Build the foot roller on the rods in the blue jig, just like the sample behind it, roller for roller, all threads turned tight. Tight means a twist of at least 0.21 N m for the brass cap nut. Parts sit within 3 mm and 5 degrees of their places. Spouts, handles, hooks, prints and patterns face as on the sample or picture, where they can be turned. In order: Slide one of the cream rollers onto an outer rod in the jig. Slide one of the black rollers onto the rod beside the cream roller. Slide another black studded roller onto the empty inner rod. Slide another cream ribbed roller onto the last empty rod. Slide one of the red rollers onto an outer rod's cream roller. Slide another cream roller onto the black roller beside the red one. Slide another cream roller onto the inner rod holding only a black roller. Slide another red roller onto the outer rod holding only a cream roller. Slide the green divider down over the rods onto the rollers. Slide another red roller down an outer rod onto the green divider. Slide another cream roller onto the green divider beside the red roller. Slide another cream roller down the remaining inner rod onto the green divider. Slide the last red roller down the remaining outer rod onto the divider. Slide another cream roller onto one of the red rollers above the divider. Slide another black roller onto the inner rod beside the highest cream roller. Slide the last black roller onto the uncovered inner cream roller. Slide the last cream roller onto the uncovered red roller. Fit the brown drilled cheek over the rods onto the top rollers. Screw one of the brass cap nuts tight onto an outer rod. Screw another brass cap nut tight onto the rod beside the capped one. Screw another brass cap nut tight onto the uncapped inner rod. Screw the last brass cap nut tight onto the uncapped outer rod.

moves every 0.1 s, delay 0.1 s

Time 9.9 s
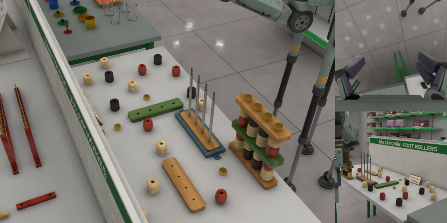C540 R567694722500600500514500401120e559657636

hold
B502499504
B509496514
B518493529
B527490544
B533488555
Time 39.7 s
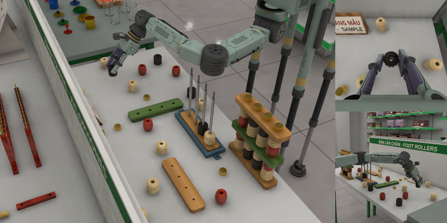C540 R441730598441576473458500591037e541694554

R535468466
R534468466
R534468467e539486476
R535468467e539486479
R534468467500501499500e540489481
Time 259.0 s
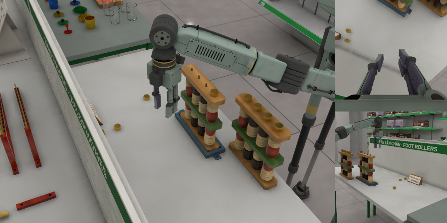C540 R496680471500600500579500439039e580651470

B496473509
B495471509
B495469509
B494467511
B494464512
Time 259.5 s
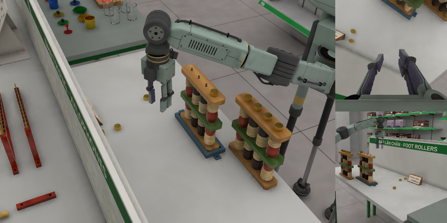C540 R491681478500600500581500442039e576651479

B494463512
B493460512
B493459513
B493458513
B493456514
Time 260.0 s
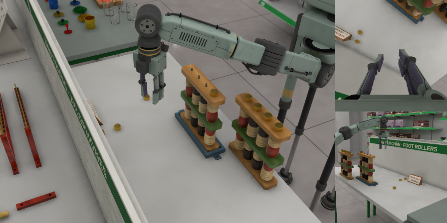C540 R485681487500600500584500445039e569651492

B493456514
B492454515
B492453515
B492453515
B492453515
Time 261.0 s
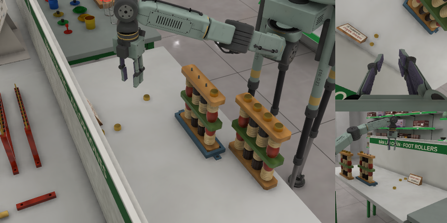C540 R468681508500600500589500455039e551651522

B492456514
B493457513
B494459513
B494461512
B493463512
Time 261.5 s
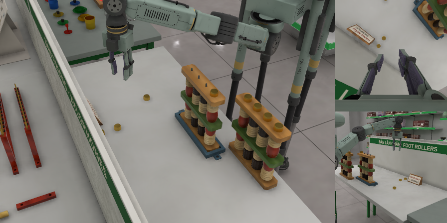C540 R459681517500600500591500459039e541651535

B493464512
B494465511
B495468510
B495470509
B495473509
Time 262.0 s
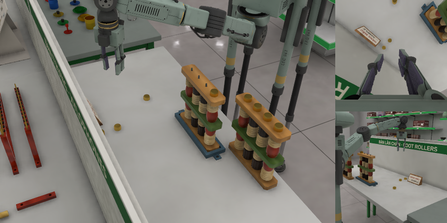C540 R451681525500600500593500464039e532651548

B496476508
B497479507
B497481506
B497484505
B497486504
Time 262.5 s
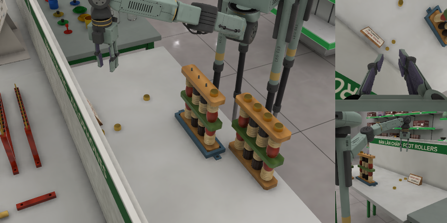C540 R446681529500600500594500466039e527651553

B498490503
B499493502
hold
hold
hold
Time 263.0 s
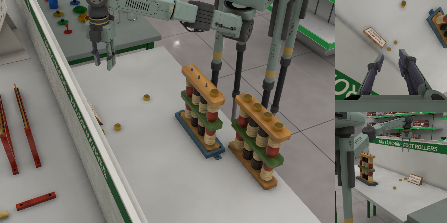C540 R444681531500600500594500467039e525651556

hold
hold
R498506498500494500500
R497514495500486500500
R494527490500475500500
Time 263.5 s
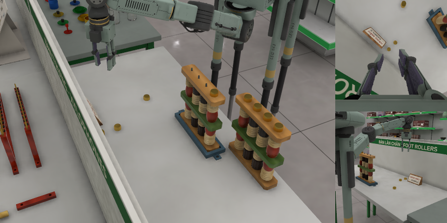C540 R444681530500600500595500470039e525651555

R492538486500465500503
R490545484500458500500e495518493
R489548483500455500500e494519495
R489547484500456500500e492520496
R490544485500460501500
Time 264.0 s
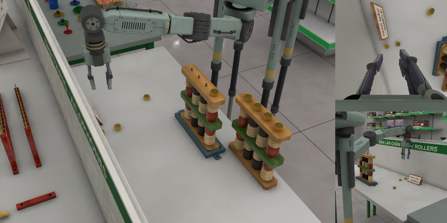C540 R439701523501600500594499534042e522660552

R492536487499467501500
R493528490499473500500
R495518494500481500500
R497511496500489500500
R499505497499495500500
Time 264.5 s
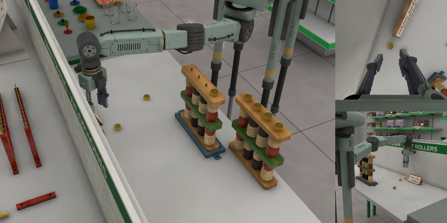C540 R435720517500600501560499580042e518669551

hold
R500500500
hold
hold
hold
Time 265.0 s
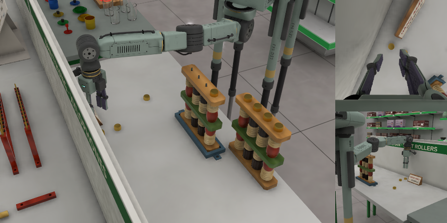C540 R435721517500600500558500582042e518670551

hold
R500499500
hold
R500499500
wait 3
Re501493503
Re500489505
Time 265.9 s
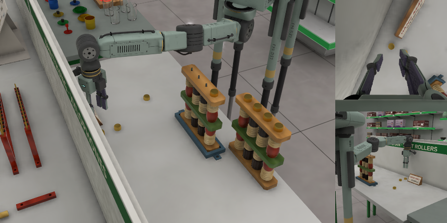C540 R435720517500600500558500582042e518669551

Re499487507
Re498487508
Re498488508
Re498490507
Re498491508
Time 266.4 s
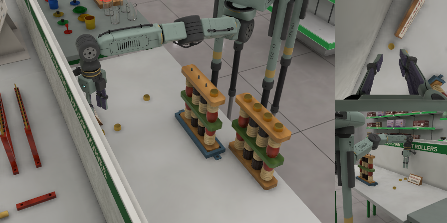C540 R435720517500600500558500582042e517663555

R500500500
hold
hold
R500508500
R501517501e505507492
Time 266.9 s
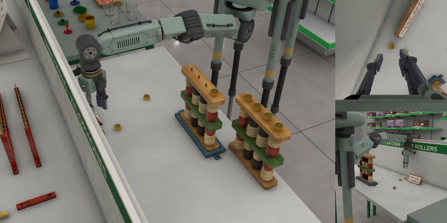C540 R435720517500600500558500582042e516661557

R501527500e507514487
R500532500501500501500e507518486
R500535500e506520487
R500534500
R500533500
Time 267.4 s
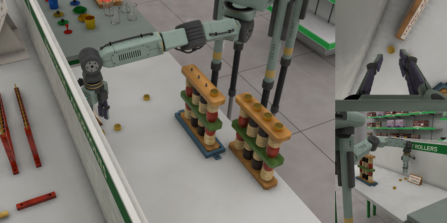C540 R435734517500600501558500582042e519668551

R500531500
R500524500
R500516500500499500460
R500508500500500500460
R500502500500500500460
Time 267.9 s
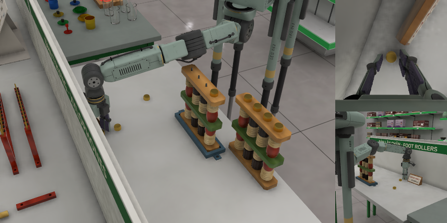C540 R435748517500600501557499582042e519675549

R500499500500500500463
hold
hold
hold
hold
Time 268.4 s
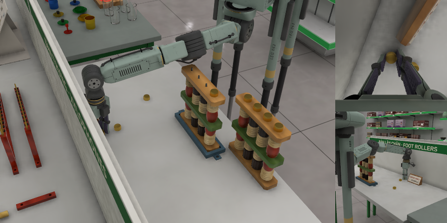C540 R435749517500600501557499582026e519675549

R500499500
R500492500
R502484500
R510475497e511481498
R520469494e521478492
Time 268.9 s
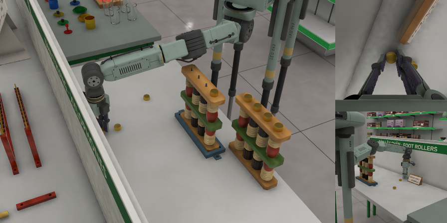C540 R435745517500600501557500582026e519674549

R531466490500501500500e533478486
R539468488e541482483
R542469488501501500500e544489482
R542468488501501499500e543498483
R543467487500502499500e542500485
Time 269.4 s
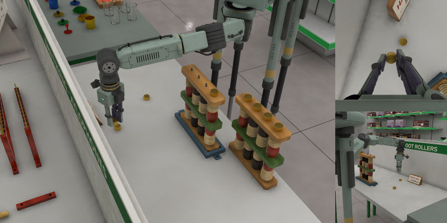C540 R452729512499600500559500581026e538663542

R543468486e539500488
R543468486
R543468487501501499500
R543468488
R544468489
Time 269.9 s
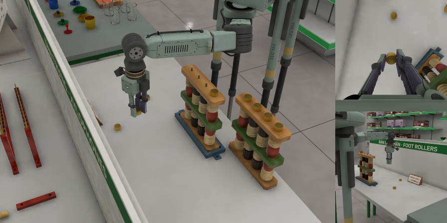C540 R474711505500600500560500580026e559661536

R545469491500498500500e536494501
R546470492500496500500
R546472495501494500500
R547472499501491499500
R548474503500488499500e538484513
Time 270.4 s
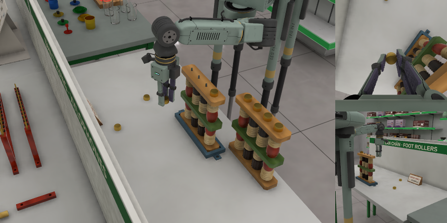C540 R499695500499600500557500582026e579655538

R548478508500485499500
R546483514501480500500e541496513
R541488518501477500500e538500513
R534493519501477499500
R525497519501480499500
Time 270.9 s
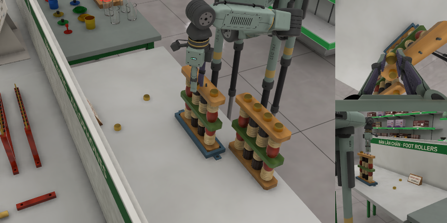C540 R525684506499600500525501597026e603650547

R515500515501485500500
R508501509501491500500
R503501504
hold
hold
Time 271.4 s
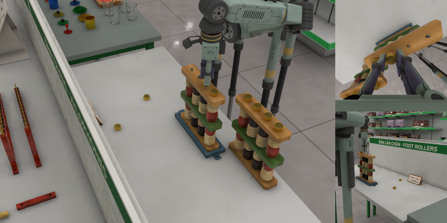C540 R531684512500600500506500600026e609649550

R500500500
hold
hold
R500500500500497500500
R499501501500491500500
R499502501500488500500
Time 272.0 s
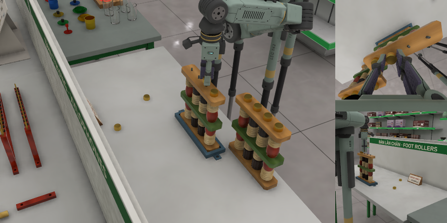C540 R531684512500600501500499600026e609648551

R499502501500487500500
R500503500500490500500
R500505500
R500506500
R500506499
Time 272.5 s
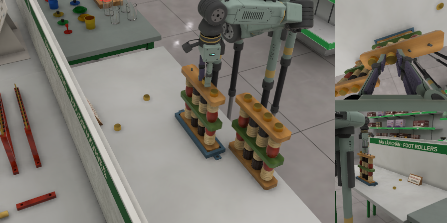C540 R531686512500600501487499599026e609648551

R500505500e501498501
R500505500
R500503500
R500502500500499500500
R499501500
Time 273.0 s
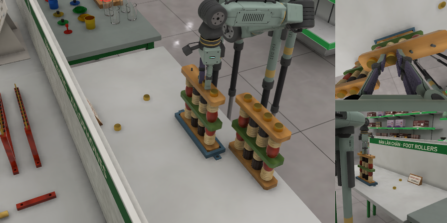C540 R531688512500600500487500599026e610648551

R499501500500500500500
hold
R500501500500505500500
R500501500500514500500
R499501500500528500500
R499501501500543500500e500517490
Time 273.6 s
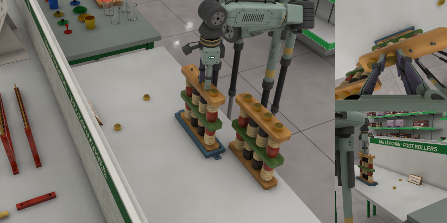C540 R531688512500600500495500600026e610649551

R499501501500553500500
R500501501500556500500e499521488
R500501501500556500500
R500501501500557500500e498518490
R500501501500556501500e500506497
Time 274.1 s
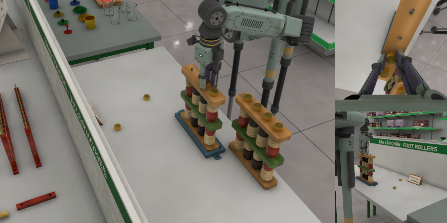C540 R531688512500600500582500558026e609660544

R501501501500557501500e502500501
R501501501500558500500e502499502
R501501500500557500500e500500500
R501501500500556500500e501501500
R501501500500557500500e501501500
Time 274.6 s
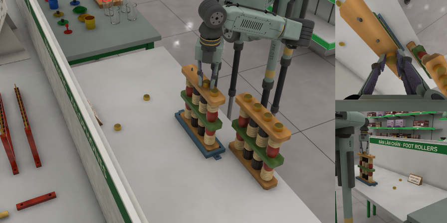C540 R531688513500600500595500469026e609660544

R501501500501555500500e501501500
R501501499500557500500e500501499
R501501499500557500500e501501500
R501501499500557500500e501502500
R501501499500556500500e500501500
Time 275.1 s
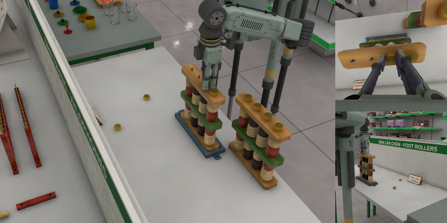C540 R531688513500600500512500401026e609660544

R501501498501557500500e499501499
R501501498501556500500e500501499
R501501498500556500500e501501500
R500501498500556500500e500500500
R500501498500556500500e500501500
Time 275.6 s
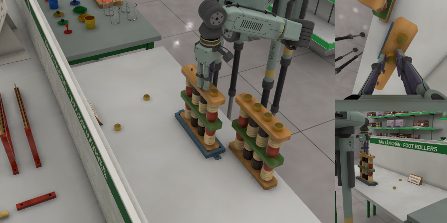C540 R531688512500600500428500431026e609661544

R500501498500555500500e500501500
R500501498500556501500e500501500
R500501499500557501500e500500500
R499501499500556501500e499505497
R499501499500553501500e500501499
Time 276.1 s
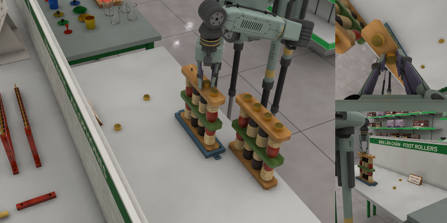C540 R531688512500600500403500526026e609660544

R499501499500546501500e500501499
R500501499500528501510
R500501499500502500506
R500501500500476500500e503493505
R500500500500457500500
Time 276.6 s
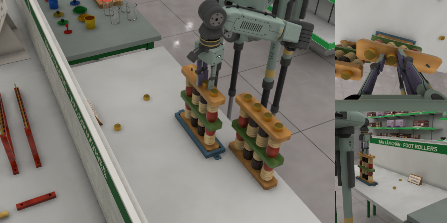C540 R531689512500600500435500576032e609661543

R501500500500447500500e504482511
R500500500500444500500e504478514
R500500501500444500500
R500500500500444500500e501492505
R501500499500444500500e501499501
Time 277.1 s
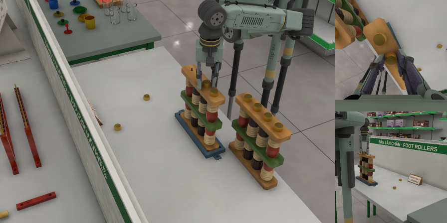C540 R531689512500600500400500495032e610652549

R500500500500444500500e501500500
R500500501500443500500e501503499
R500500500500444500500
R500501500500444500500e499502499
R500500500500444500500
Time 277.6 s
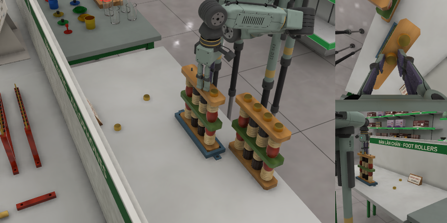C540 R531689512500600500453500412032e610652549

R499500500501444500500e499501499
R500500500501443500500e500501499
R500501500500443500500e500501499
R500500500500444500500e500502499
R500500500500444500500e500500500
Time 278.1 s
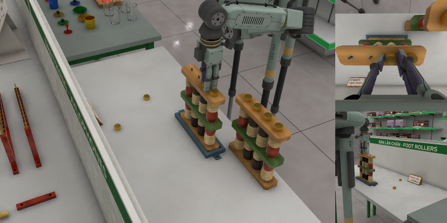C540 R531689512500600500551500414032e610652549

R500500500500444500500e499502498
R500500500500444500500
R500501500501444500500e499499500
R500500500501444500500e499501499
R500500500500445500500e500501499
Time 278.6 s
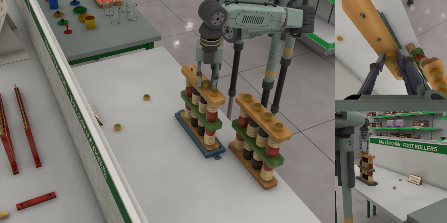C540 R531689512500600500600500500032e610651549

R500500500500445500500e500502499
R500500500500445500500e500500500
R500501500500443500500e499502498
R500500500500444500500
R500500500500447500500
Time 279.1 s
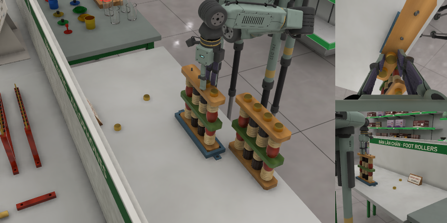C540 R531689512500600500553500585032e610652549

R500500500500455500500
R500500500500467500500e499493504
R500500500500485500500
hold
hold
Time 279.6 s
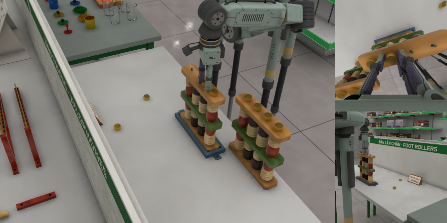C540 R531689512500600500486500599032e610648551

R500500500500509500468
R500500500500521500500
R500500500500536500500
R500501500500548500500e499519488
R500501500500555500500
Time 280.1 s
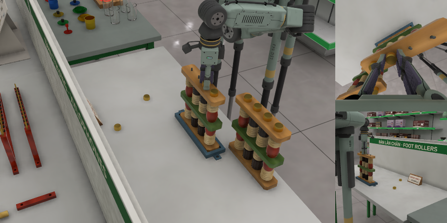C540 R531689512500600500515500599027e610652549

R500501500500556500500e498521488
R500501500500556500500
R500500500500557500500e499507496
R500500500500556500500e499501499
R501500500500555500500e501497502
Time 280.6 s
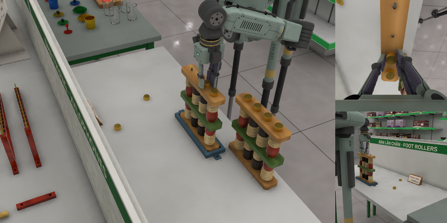C540 R531689512500600500593500538026e609661544

R501501500500557500500e500502499
R501501500500555500500e501499501
R500501500500556500500e499502499
R500501500500555500500e500498501
R500500500500495500500e500499500
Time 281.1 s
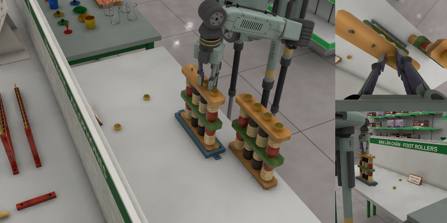C540 R531689512500600500582500442026e609661544

hold
hold
hold
hold
R500499500500506500500
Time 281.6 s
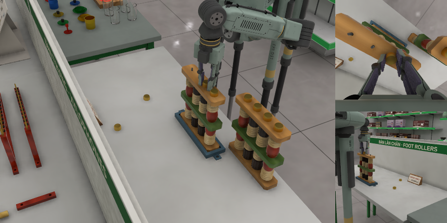C540 R531689512500600500584500446026e609660544

R500499500500512500500
R500499500500514500500
R500499500500513500500e500496502
R500499500500511500500e502490506
R500499500500509500500
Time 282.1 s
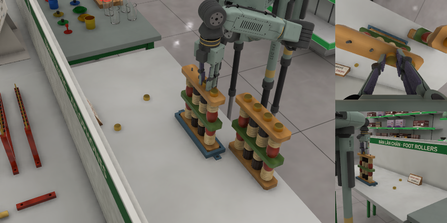C540 R531689512500600500572500430026e609661544

R500499500500507500500e500496502
R500499500500506500500
hold
hold
R500499500500503500500
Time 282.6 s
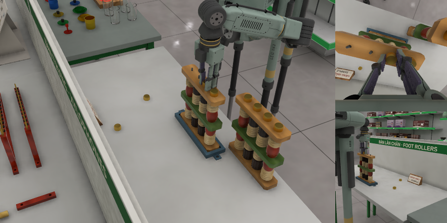C540 R531689512500600500565500424026e609659545

R500499500500505500500
R500499500500506500500
R500499500500505500500
hold
hold
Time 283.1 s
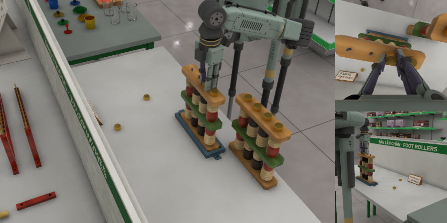C540 R531689512500600500559500419026e609660544

R500499500500503500500
R500499500500505500500
R500499500500506500500
R500499500500505500500
hold
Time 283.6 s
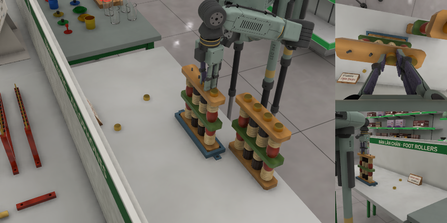C540 R531689512500600500554500416026e609661544

hold
R500499500500503500500
R500499500500505500500
R500499500500506500500
R500499500500505500500
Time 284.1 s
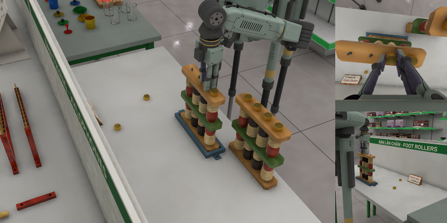C540 R531689512500600500550500413026e609661543

hold
R500499500500502500500
hold
hold
R500499500500503500500
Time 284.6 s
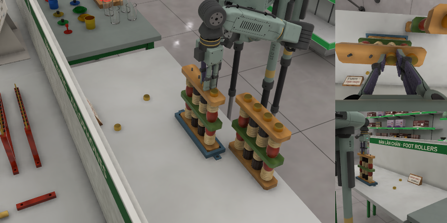C540 R531689512500600500547500412026e609662543

R500499500500505500500
R500499500500506500500
R500499500500505500500e500498501
hold
hold
